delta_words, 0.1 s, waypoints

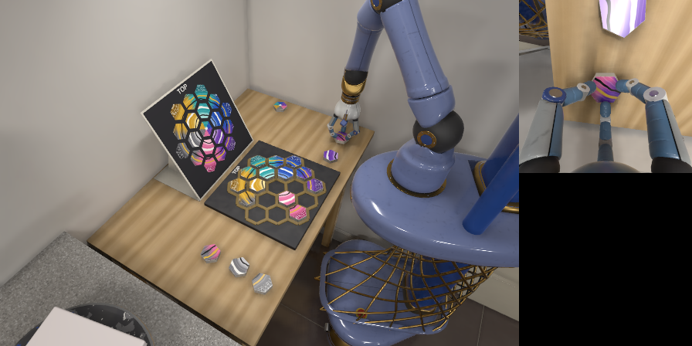R 295 857 977, -1 100 -1, -66 0 75, 34, tips 0 -24 146, 23 13 147, -21 12 147. Base. Camera 892, -1 74 67, 100 1 0

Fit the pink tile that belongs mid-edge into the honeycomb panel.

R up 25 near 9 tipright 1 close 14t500511496i484492493m515492493 B500500500
